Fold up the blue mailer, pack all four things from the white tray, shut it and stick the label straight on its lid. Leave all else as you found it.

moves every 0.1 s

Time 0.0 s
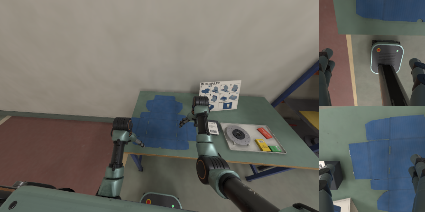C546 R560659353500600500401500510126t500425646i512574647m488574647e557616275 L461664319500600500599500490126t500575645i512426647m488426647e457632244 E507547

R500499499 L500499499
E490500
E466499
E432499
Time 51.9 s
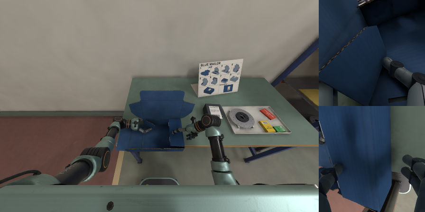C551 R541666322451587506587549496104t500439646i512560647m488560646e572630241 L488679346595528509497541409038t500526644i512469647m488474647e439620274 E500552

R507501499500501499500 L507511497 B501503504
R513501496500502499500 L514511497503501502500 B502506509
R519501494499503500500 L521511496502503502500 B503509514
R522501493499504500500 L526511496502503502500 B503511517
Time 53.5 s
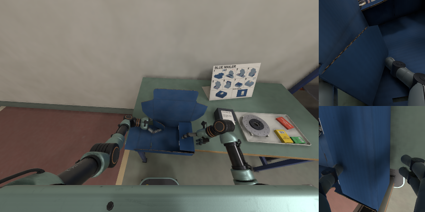C551 R556667313455589504589545492098t500441645i512557647m488555646e591626232 L506678344596528501490539408042t500532645i512473647m488474647e448618277 E500552

R497503495499498496500t500504500i500496500m500494500 Li500503500
R498503497499500496500i500496500m500494500
R498503499499500495500t500501500i500496499m500494500
R499504499500500495500t500498500i500496499m500494500
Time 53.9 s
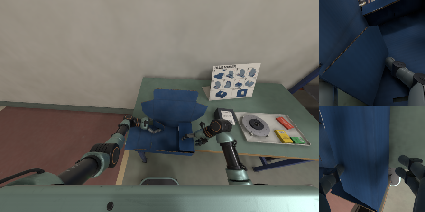C551 R555668312460592503591540492091t500443645i512553647m488549646e586628233 L506678344596528501490540409041t500531645i512472647m488474647e448618277 E500552

R498504500500500496500i500495500m500494500
R498504500500500496500i500494500m500494500
R498504500499500494500i500494500m500495500
R499505499499500493500i500494500m500495500
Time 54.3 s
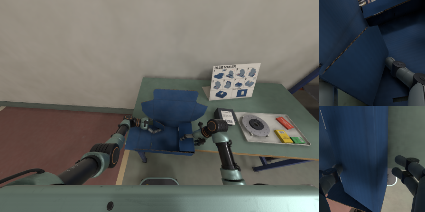C551 R555670312467594502594533492087t500440645i512546646m488542646e581629233 L506678344596528502490540409041t500531645i512472647m488474647e448618277 E500552

R499505500500500493500i500494500m500495500
R499506500500500492500i500494500m500495500
R499505500499500492500i500495500m500495500
R499505499499500492500i500495500m500495500
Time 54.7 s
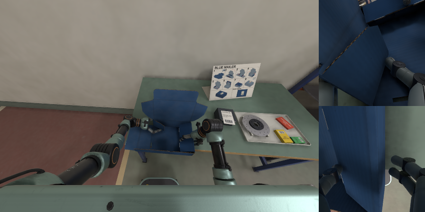C551 R555672312477597502597523492082t500440645i512540646m488537646e572630233 L506678344596528502490540409041t500531645i512472647m488474647e448618277 E500552

R500505499500500493500i500495500m500495500
R500506499500500493500i500495500m500495500
R501507499499500492500i500495500m500495500
R501507499499500492500i500495500m500495500
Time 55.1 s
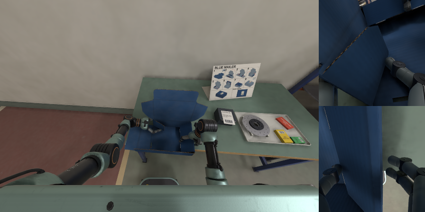C551 R555674312485599501599515492077t500440645i512535646m488532646e564631233 L506678344596528502490540409041t500531645i512472647m488474647e448618277 E500552

R501506500499500492500i500495500m500495500
R501506499499500492500i500495500m500495500
R501506499500500493500i500495500m500495500
R501506499500500494500i500495500m500495500
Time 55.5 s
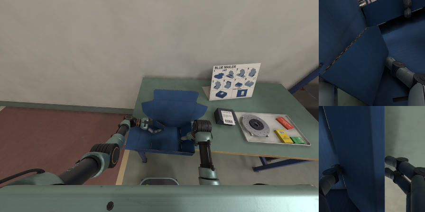C551 R555677312496600500600504491072t500439645i512530646m488526646e557630233 L506678344596528502490540409041t500531645i512472647m488474647e449618277 E500552

R501506499500499496500i500495500m500496500
R501505500500500497500i500496500m500496500
R502505500i500496500m500496500
R502504500500500499500i500496500m500496500
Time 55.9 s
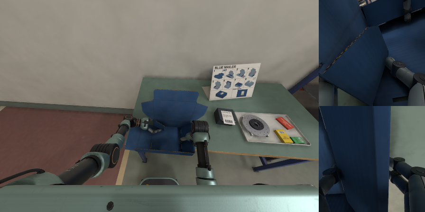C551 R556679312500600500600500492067t500439645i512524646m488521646e554630233 L506678344596528502490540409041t500531645i512472647m488474647e449618277 E500552

R502503499i500496500m500495500
R502501499500500499500i500496500m500501500
R502501499i500496500m500501500
R502500499500500499500i500496500
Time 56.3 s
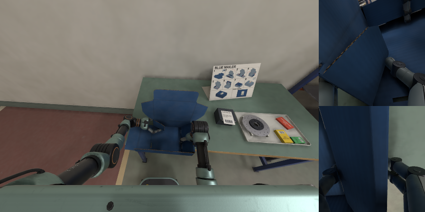C551 R556680312501600500600499492064t500439645i512519646m488521647e554630233 L506678344596528502490540409041t500531645i512473647m488474647e449618277 E500552

R503500499i500496500
R503500499i500496500
R504500499i500496500
R504500499i500496500
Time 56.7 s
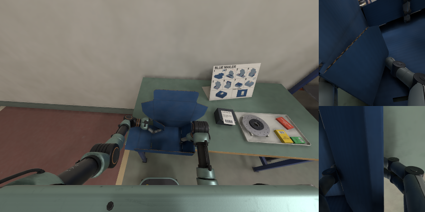C551 R558680312502600500600498492063t500438645i512515646m488521647e555630233 L506678344596528501490540409041t500531645i512473647m488474647e449618277 E500552

R504500499i500496500
R503502499t500505501i500501500
R502504499t500520501i500495498m500494498
R501505499t500530500i500489495m500487496
